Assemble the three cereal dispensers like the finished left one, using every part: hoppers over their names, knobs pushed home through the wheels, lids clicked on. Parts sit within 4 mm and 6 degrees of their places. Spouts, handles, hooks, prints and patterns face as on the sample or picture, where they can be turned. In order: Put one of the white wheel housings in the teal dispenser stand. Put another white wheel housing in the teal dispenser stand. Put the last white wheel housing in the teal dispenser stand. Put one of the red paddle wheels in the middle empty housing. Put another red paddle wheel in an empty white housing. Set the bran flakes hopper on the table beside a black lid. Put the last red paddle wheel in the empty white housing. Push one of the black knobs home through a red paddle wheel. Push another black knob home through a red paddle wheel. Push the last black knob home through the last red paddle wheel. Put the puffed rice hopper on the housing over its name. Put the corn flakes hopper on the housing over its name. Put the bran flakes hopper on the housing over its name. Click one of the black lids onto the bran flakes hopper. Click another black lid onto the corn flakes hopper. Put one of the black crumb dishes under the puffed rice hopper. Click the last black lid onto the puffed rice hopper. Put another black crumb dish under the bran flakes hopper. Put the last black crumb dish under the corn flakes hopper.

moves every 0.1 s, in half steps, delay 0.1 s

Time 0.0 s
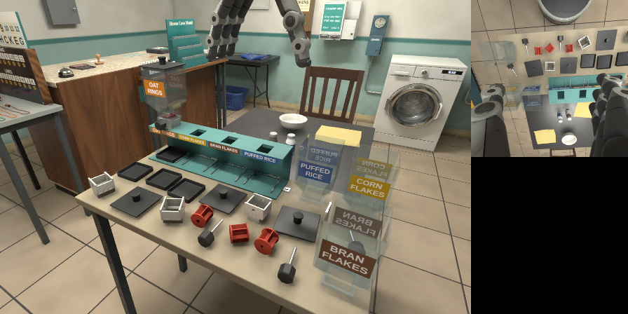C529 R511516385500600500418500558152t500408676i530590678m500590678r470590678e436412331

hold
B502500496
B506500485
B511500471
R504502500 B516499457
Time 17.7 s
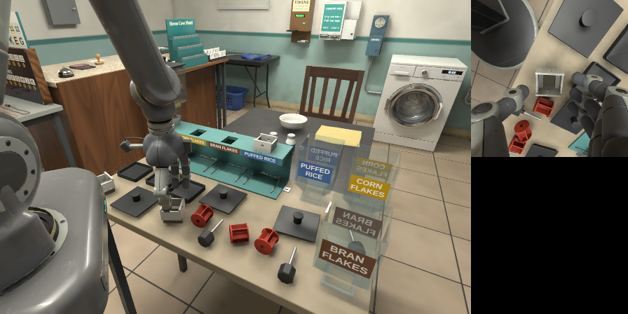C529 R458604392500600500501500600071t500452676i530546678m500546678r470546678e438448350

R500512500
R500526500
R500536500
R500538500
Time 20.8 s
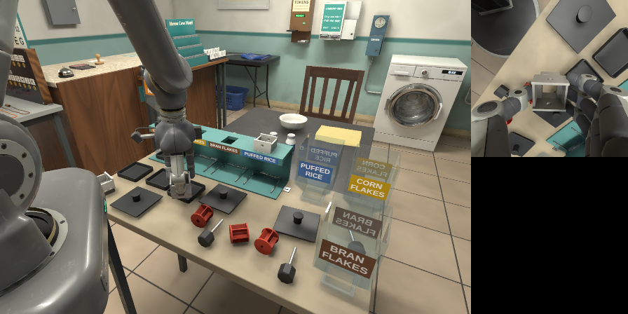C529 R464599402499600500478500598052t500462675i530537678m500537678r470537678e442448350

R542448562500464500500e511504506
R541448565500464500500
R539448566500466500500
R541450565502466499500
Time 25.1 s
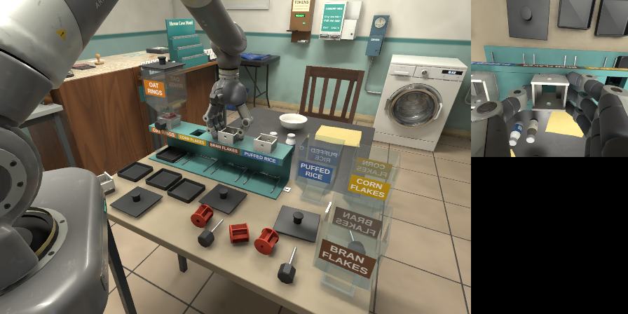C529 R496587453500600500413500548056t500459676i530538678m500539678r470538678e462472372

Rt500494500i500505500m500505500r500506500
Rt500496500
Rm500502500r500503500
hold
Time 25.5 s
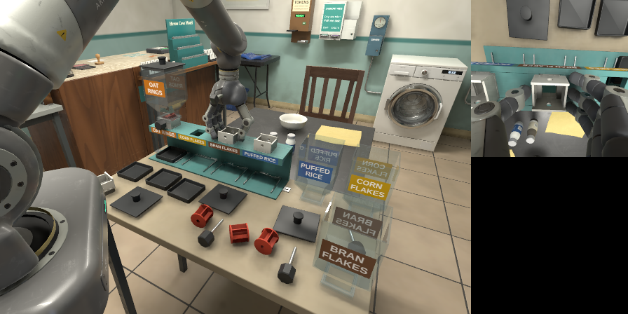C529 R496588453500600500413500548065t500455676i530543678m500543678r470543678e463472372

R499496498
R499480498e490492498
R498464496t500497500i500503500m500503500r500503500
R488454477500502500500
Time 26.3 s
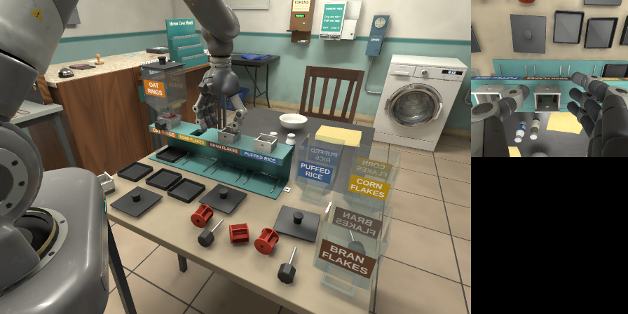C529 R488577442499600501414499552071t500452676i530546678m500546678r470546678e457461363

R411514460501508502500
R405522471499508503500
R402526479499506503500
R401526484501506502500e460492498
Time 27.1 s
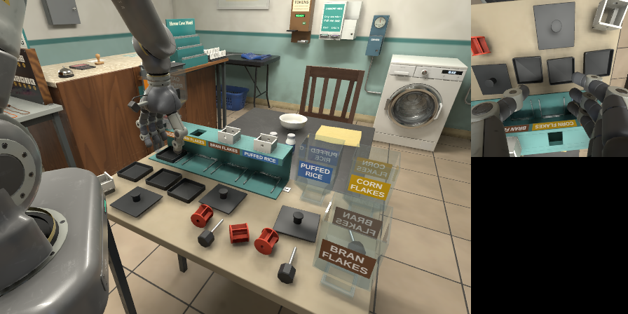C529 R445587431497600503420496560071t500452676i530546678m500546678r470547678e440451356

R403526481501506502500
R403526481501506502500
R403526483502506504500
R403526483502506504500
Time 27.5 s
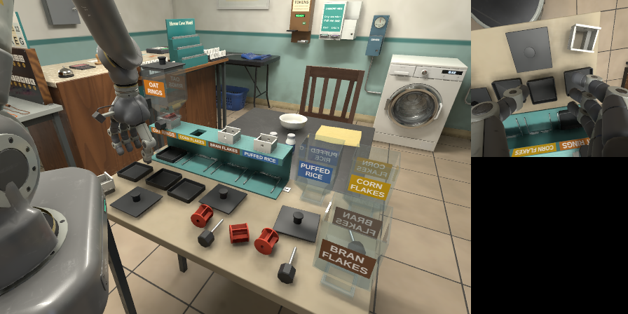C529 R424593427496600504423494564071t500452676i530546678m500546678r470547678e432451356

R404526485501506502500
R409528485501504502500
R418530485501504502500
R440530487501504502500
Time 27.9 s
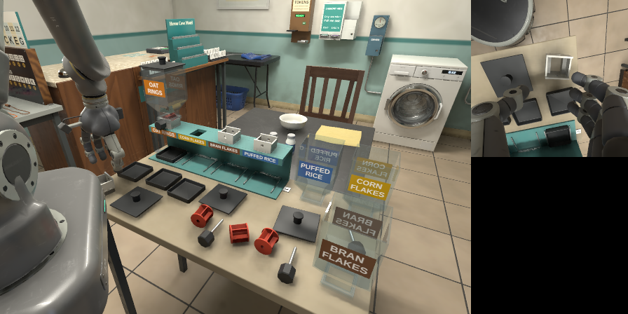C529 R403599424495600505426493567071t500452676i530546678m500546678r470547678e423454358

R462526492501504502500
R483514496
hold
hold
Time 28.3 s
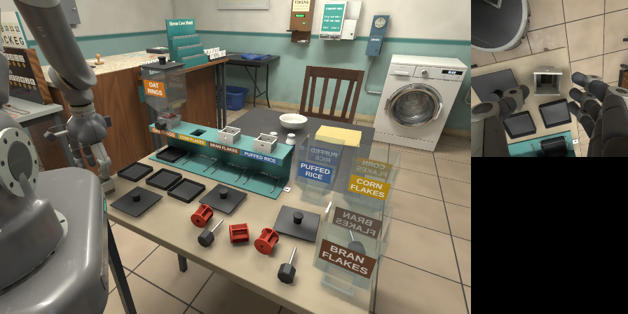C529 R395604422494600505428492569071t500452676i530546678m500546678r470547678e417456361

hold
R500514500
R499526498
R499534498e490518517
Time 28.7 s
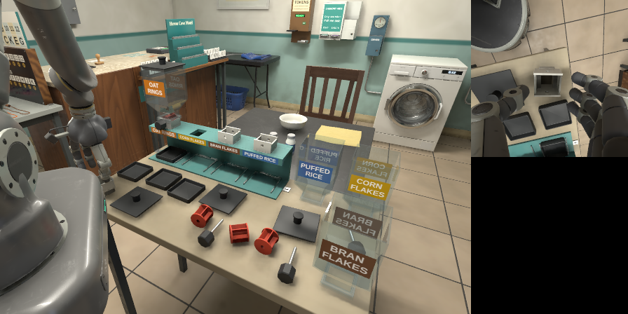C529 R395606422494600505428492569071t500452676i530546678m500546678r470547678e417457362

R500538500e489520520
R501536497e493518520
R502526499e497514514
R500514500e499508507
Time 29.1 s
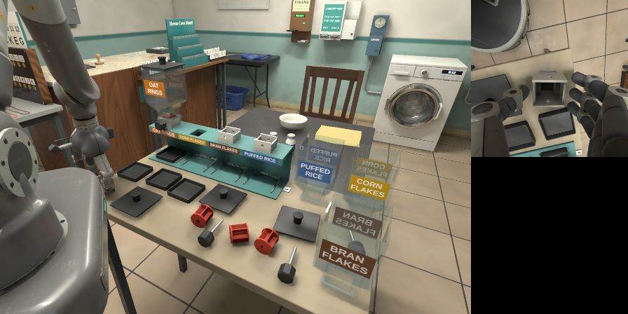C529 R395613422494600505428492569071t500452676i530546678m500546678r470547678e416461366

R500504500e499502503
hold
Rt500504500i500496500m500496500r500496500
Rt500511500i500489500m500488500r500488500
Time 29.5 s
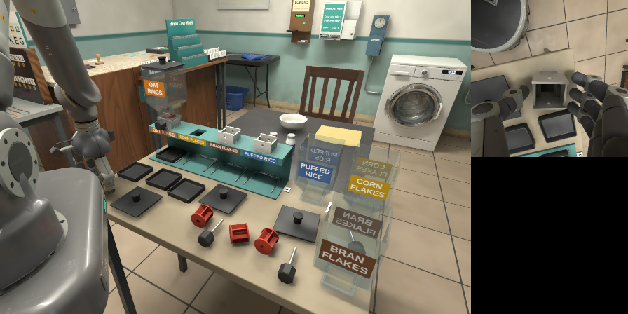C529 R395615422494600506428492569071t500452676i530546678m500546678r470547678e415462367

Rt500508500i500496500m500496500r500496500
Rt500502500i500498500m500498500r500498500
Rt500502500i500499500m500499500r500499500
Rt500512498i500493499m500492499r500492499
Rt500524494i500487498m500486498r500486498
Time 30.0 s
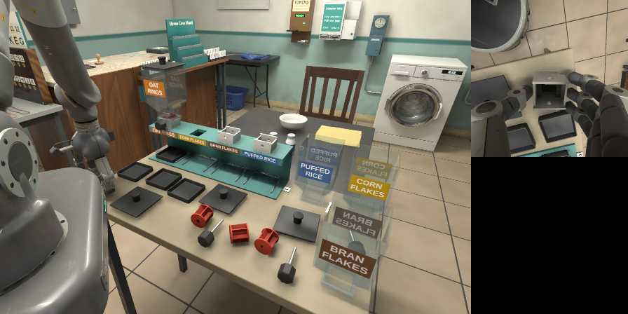C529 R395615422494600506428492569058t500458676i530540678m500540678r470540678e415462367

Rt500501500i500499500m500499500r500499500
Rt500511498i500495499m500494499r500495499
Rt500520495i500490498m500489498r500490498
Rt500522494i500489498r500489498
Rt500520494m500488497
Rt500518495i500490498m500489498
Rt500516496i500491499r500491498
Rt500515496m500490498
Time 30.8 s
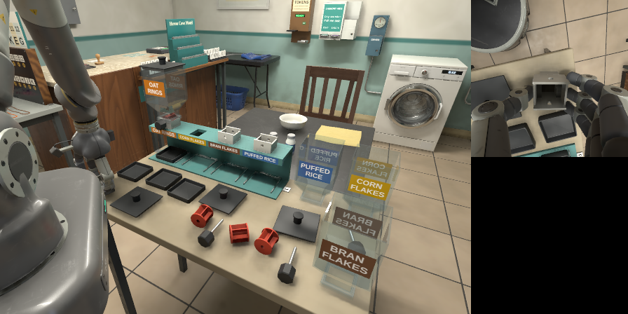C529 R395615422494600506428492569052t500462676i530537678m500538678r470537678e415462367

R500496500t500514497i500492499m500491499
R500480500r500492499
R503458501
R515436504501496502500
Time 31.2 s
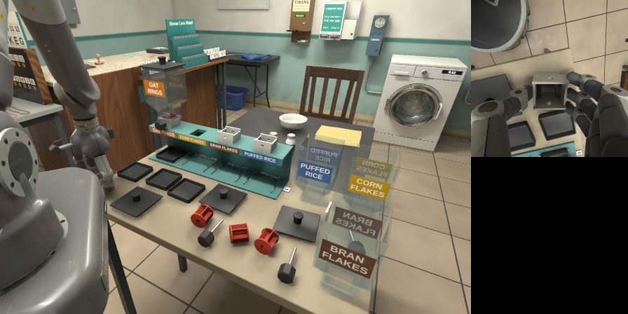C529 R395612422494600505428492569053t500462676i530537678m500538678r470537678e416461366

R534422507500492500500t500514497i500493499
R558422512500492500500
R575430518500492500500t500513497m500492498r500493499
R586440522498492501500
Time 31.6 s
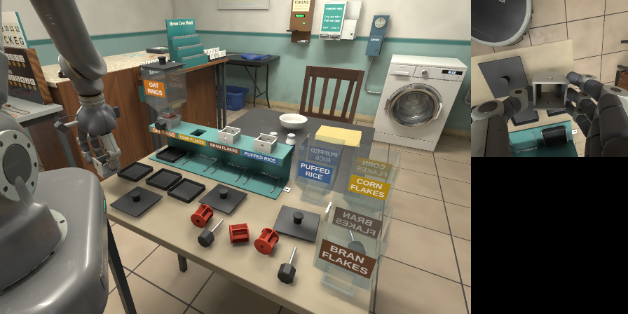C529 R405595424493600506424491565053t500462676i530537678m500538678r470537678e423453357

R591444524497492499500
R591448524499492498500e533488481
R591448524500492500500e530490485
R592450526500492500500
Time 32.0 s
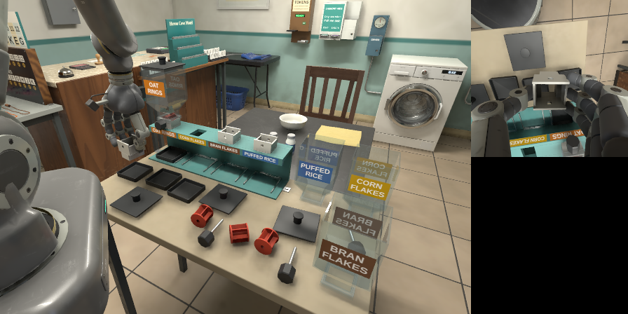C529 R425583429493600505420491560053t500462676i530537678m500538678r470537678e432449352

R591454530499492498500
R586464539499492498500
R580474548500492500500
R574488560500494500500
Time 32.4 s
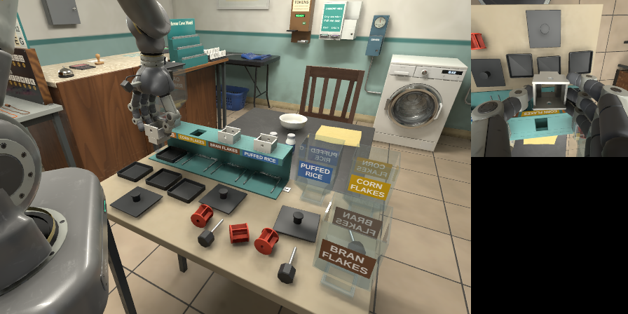C529 R445574437493600505417491554053t500462676i530537678m500538678r470537678e440449352

R564498568500494500500
R553508573
R547516573499496498500
R543520575501496497500e515556559
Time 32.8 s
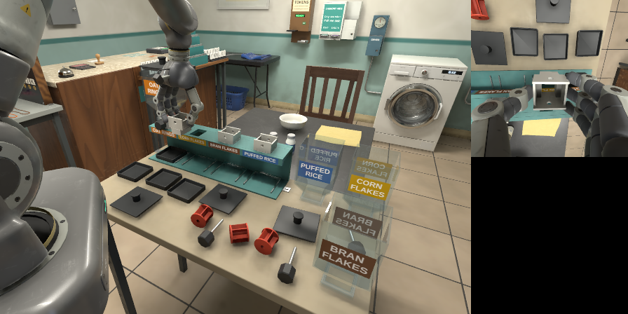C529 R458574452492600503414492551053t500462676i530537678m500538678r470537678e447457362

R538520573502496499500e513558555
R530514559
R524510542502498499500
R513504520
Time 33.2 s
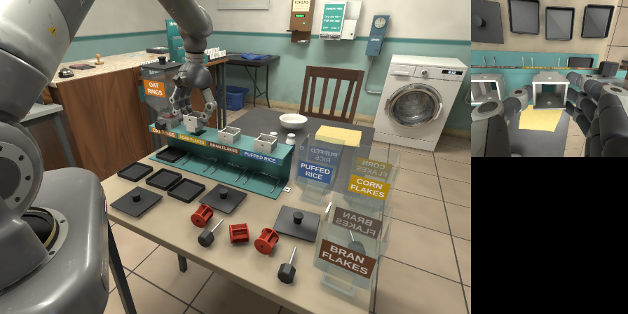C529 R467578466493600503413492549053t500462676i530537678m500538678r470537678e451470374

R502500506
hold
hold
R500500500
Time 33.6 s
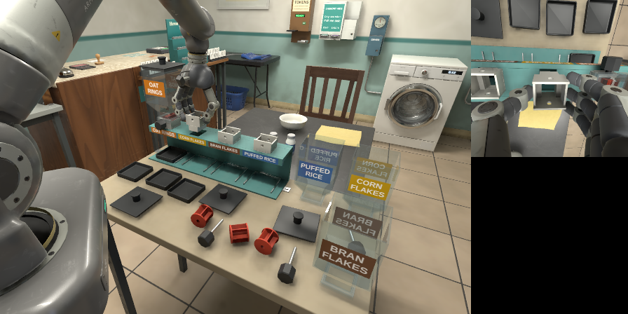C529 R467578468493600503413492548053t500462676i530537678m500538678r470537678e452472376

R500504500
R500508500500502500500
R500510500
R499510498
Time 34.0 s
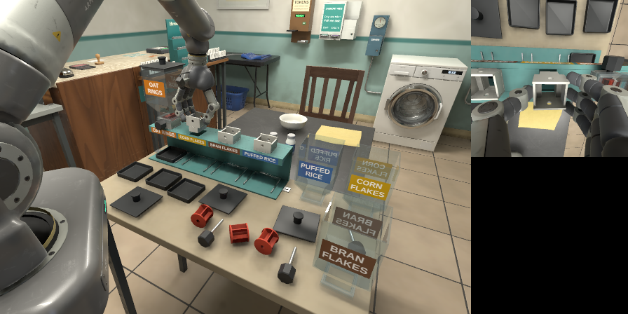C529 R467579468493600504413492549053t500462676i530537678m500538678r470537678e452473376

R499508498
R500508500
R500510500
R502510499
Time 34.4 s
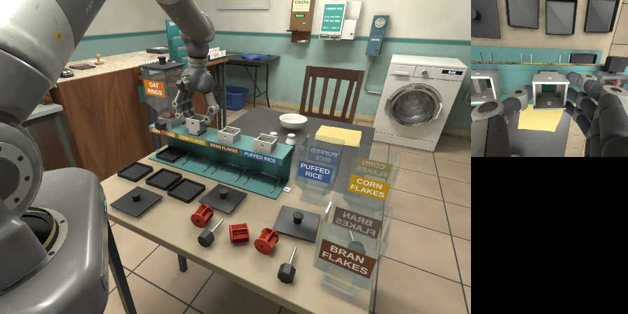C529 R467582468493600503413492549053t500462676i530537678m500538678r470537678e452473377

R502508499
R499510498
R499510498
R500510500
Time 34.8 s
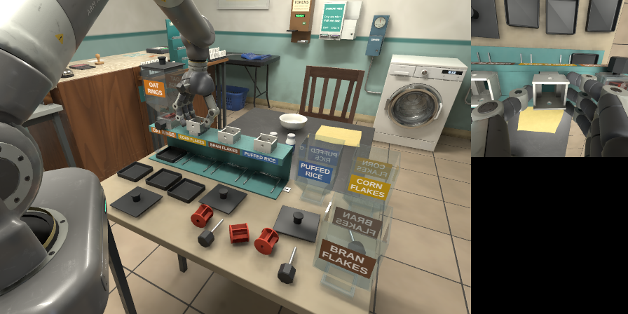C529 R467584468493600503413492549053t500462676i530537678m500538678r470537678e452474378

R500508500
R500510500
R500510500
R502508499
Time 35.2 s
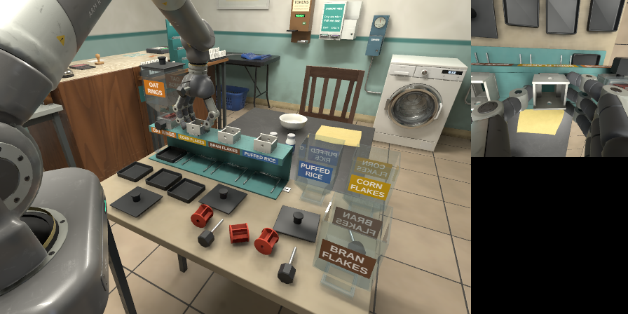C529 R467586468493600503413492549053t500462676i530537678m500538678r470537678e453475378

hold
R499500498
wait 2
Rt500510498i500494499m500494499r500494499
Rt500503500i500498500m500498500r500498500
Rt500499500i500501500m500501500r500501500
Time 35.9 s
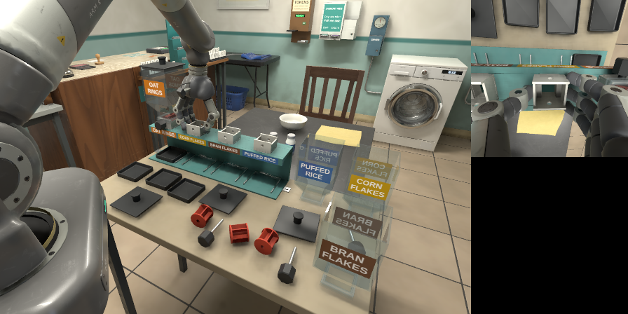C529 R467587468493600504413492549054t500461676i530538678m500538678r470537678e453475378

Rt500498500i500502500m500502500r500502500
Rt500497500i500504500m500503500r500504500
Rt500496500i500504500m500504500r500504500
Rt500494500i500505500m500505500r500505500
Rm500503500
Rt500497500i500502500
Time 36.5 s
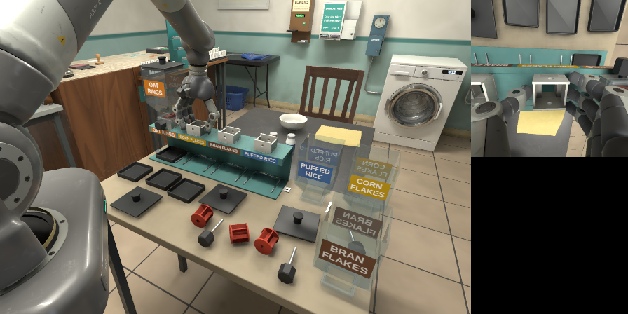C529 R467587468493600503413492549062t500457676i530542678m500543678r470542678e453475378

hold
R500496500
R500480500
R498460496500502500500t500504500i500496500m500496500r500496500
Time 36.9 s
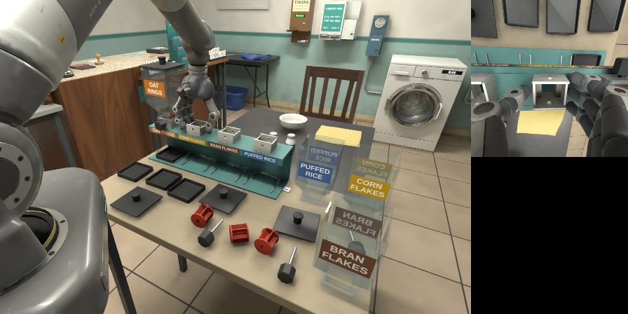C529 R467586468493600503413492549066t500454676i530544678m500544678r470544678e453475378

R492440482500512500500t500506499r500496499
R484432463497526499500t500503500i500497500m500497500r500497500
R488450442496536500500t500508499i500496499m500496499r500496499
R496482425496544500500t500515497i500492499m500492499r500492499
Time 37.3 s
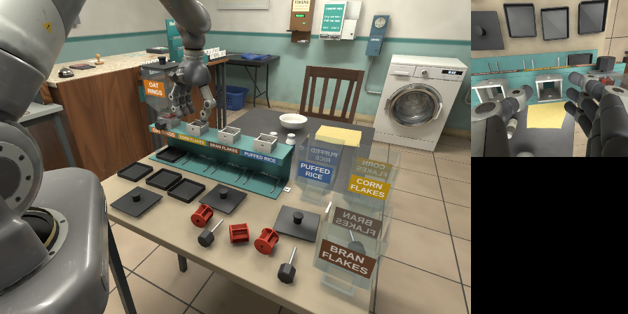C529 R465573462494600504421493560059t500458676i530541678m500541678r470541678e450467372

R509510414496548500500t500499500i500499500m500499500r500499500
R512526408496548500500e480460459
R516536406496546500500
R518540405495546498500t500496501m500502500
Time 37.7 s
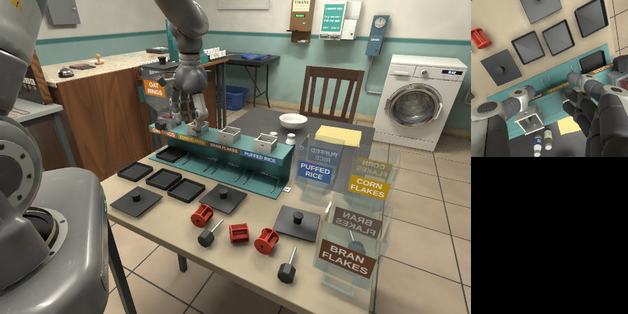C529 R467576443495600504448494585054t500461675i530538678m500538678r470538678e446456362

R522544404495548498500
R522544404496548500500
R522542404496546500500
R522542404497546497500
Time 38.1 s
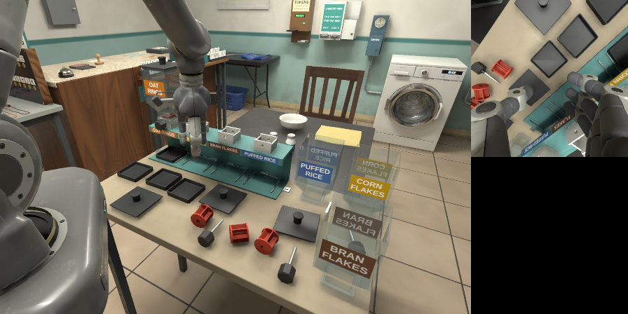C529 R471586422497600502482497598058t500458676i530539678m500539678r470539678e444451354

R521542406497548497500
R519544407497548499500
R520544411497546499500e499498494
R519544418497542497500
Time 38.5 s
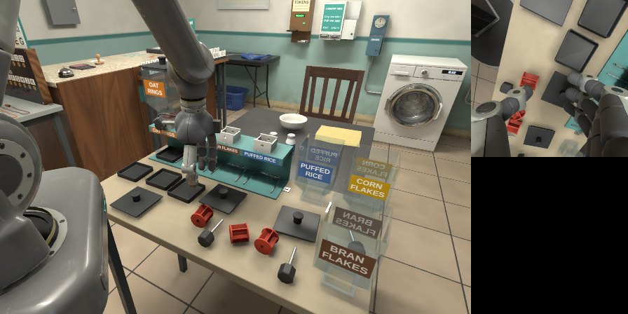C529 R476596400498600501519499598058t500458676i530539678m500539678r470539678e444448350

R511540439497532497500
R508532462499522498500
R505518482
R502504495500502500500
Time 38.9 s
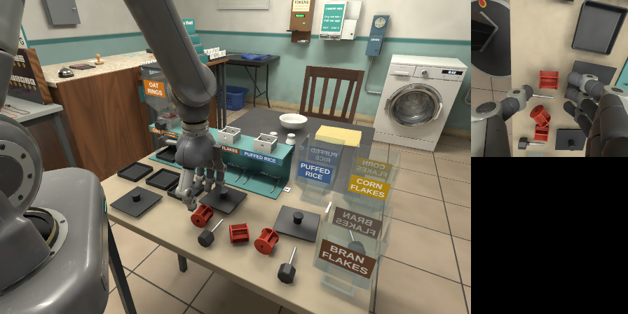C529 R478604389500600500540500591058t500458676i530539678m500539678r470539678e445449351

hold
hold
R500512500
R500526500
R500536500
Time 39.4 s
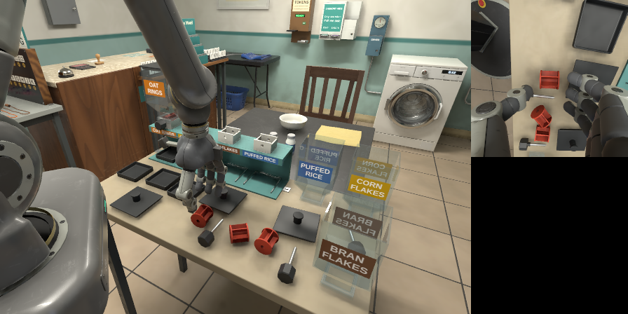C529 R478605388500600501541500591058t500458676i530539678m500539678r470539678e446450352

R498538501
R500534500
R500526500500500500500
R500514500
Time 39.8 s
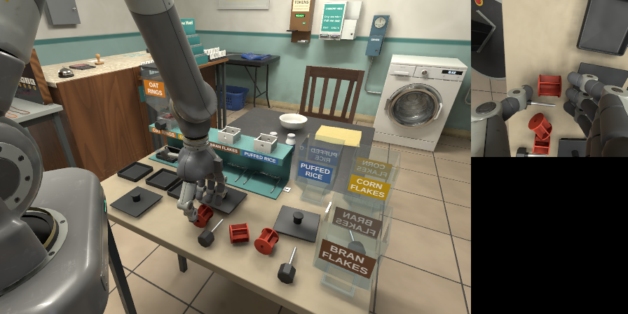C529 R478613389500600500540500591058t500458676i530539678m500539678r470539678e450454358

hold
hold
Rt500504500i500496500m500496500r500496500
Rt500512500i500488500m500488500r500488500
Rt500512500i500488500
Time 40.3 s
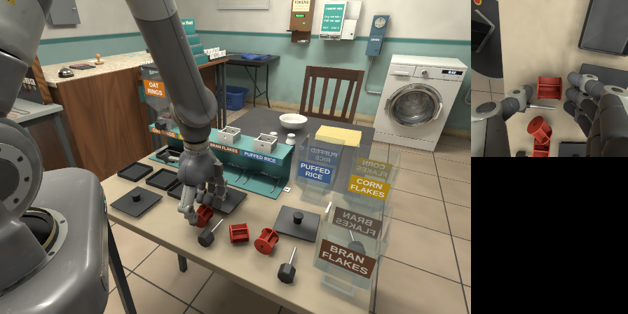C529 R478615389500600500540500591057t500459676i530538678m500539678r470538678e451455359

Rt500504500i500499500m500498500r500499500
Rt500509498i500497499m500496499r500497499
Rt500519493i500492497m500489497r500492497
Rt500530488i500484495m500482495r500484495
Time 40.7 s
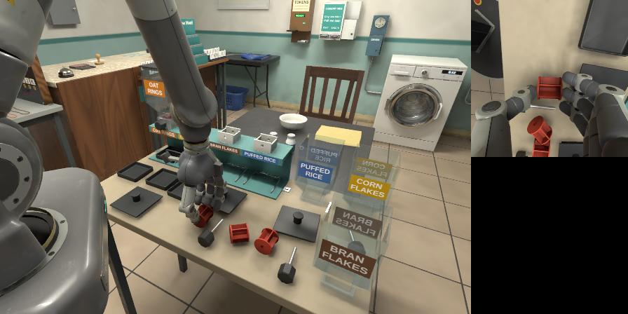C529 R478615389500600500540500591041t500467676i530531678m500532678r470531678e451455359

Rm500481494
Rt500524491i500490498m500475493r500490498
R500502500t500517494i500496500m500471492r500496500
Rt500514496i500499501m500474494r500499501
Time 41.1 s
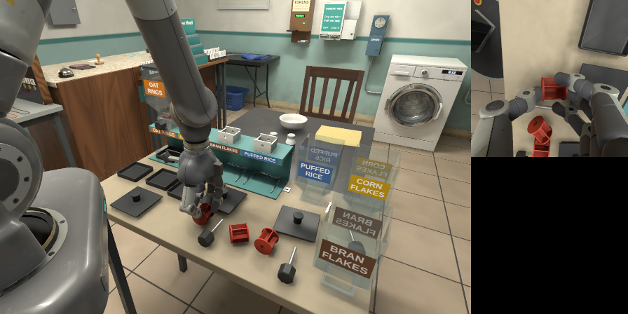C529 R478615389500600500540500591037t500478672i530515673m500539679r470515673e451455359

Rt500511497i500502501m500477495r500502501
Rt500508498i500504502m500479496r500504502
R500498500t500505499i500505502m500481496r500505502
R500484500t500504500i500505502m500482497r500505502
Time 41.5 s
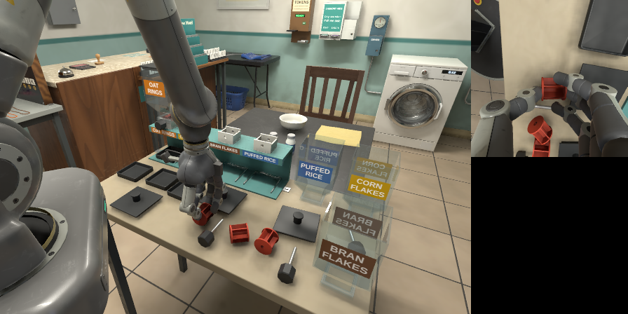C529 R478615389500600500540500591038t500476674i530515675m500538679r470515674e451455359

R501464502t500503499i500504501m500484497r500504501
R503438512500502500500t500504499i500503501r500503501
R506420528t500504499i500503501m500487497r500503501
R508420549498502501500t500504499m500485497
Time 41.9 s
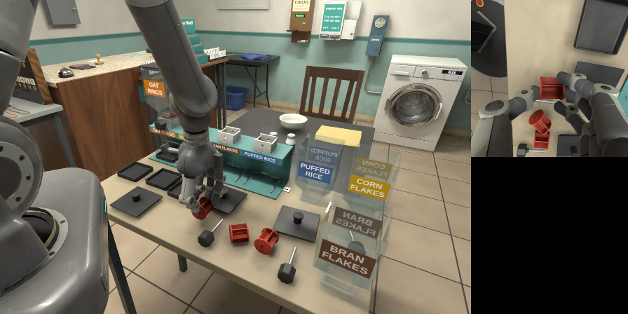C529 R478607390500600501541500591039t500472676i530520676m500535679r470520676e447451353

R511426567498504501500m500485496
R515434581
R515440585500504500500e484508518
R513444586t500508498
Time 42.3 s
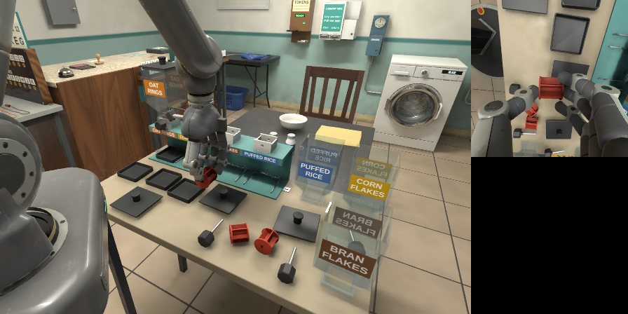C529 R481590403500600500543500590039t500470676i530522677m500532679r470522677e442448349

R513444586500502500500t500509497i500500499r500500499
R517446586500504500500t500511497i500498499m500486497r500498499
R520450587
R522460586502502499500t500512497i500498500m500485497r500498500
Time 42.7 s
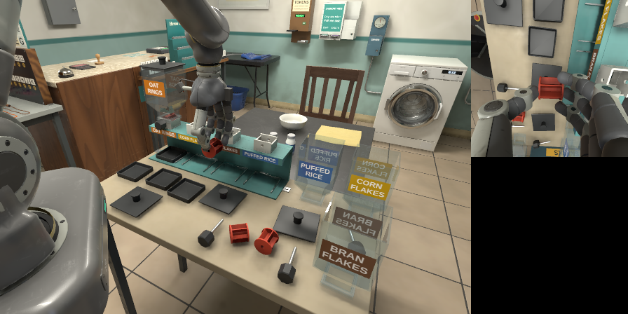C529 R484577423499600500546500589038t500470676i530522676m500532679r470522676e441451355

R526472587502504499500m500484496
R532484584t500511497
R534492579t500509497m500486496
R529500562t500508498i500501500m500487497r500501500
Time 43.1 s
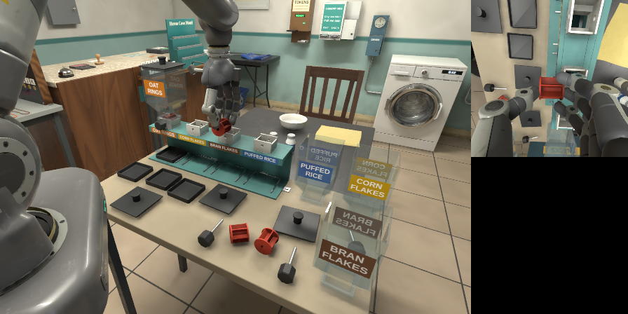C529 R490570442500600500547500588038t500471676i530520676m500533679r470520676e444459366

R521504543502502499500t500507498
R511502521t500506498i500502500
Rm500488497r500501500
Rm500485496
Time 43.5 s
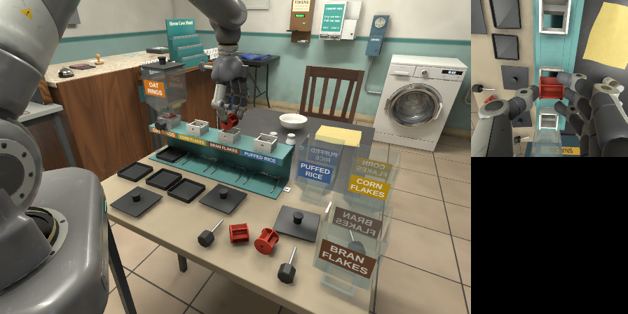C529 R495571452500600500548501588039t500471676i530521676m500533679r470521676e448467373

Rt500508498
Rt500510497i500499500m500484496r500499500
R499502498506498498500t500511497i500498500
R498504496509498496500
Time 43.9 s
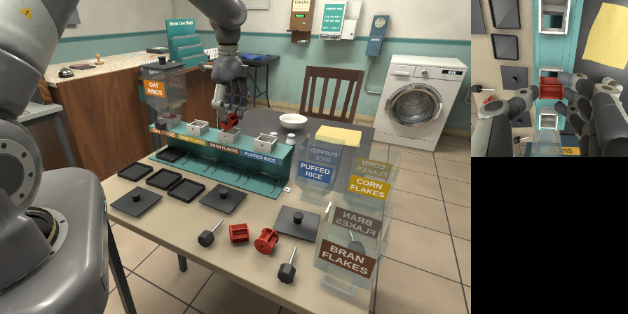C529 R495571452500600500548500588039t500471676i530522676m500533679r470521676e448467372

R498506496507500497500
R500508500t500510497m500485496
R500510500t500509498m500487497
R499510498i500501500
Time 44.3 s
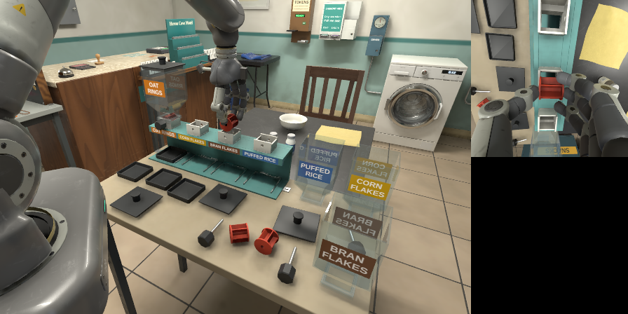C529 R495572452502600505548495588038t500471676i530520676m500533679r470520676e447464370

R499510498t500508498m500486497r500501500
R500500500m500487497
Rt500508498
hold
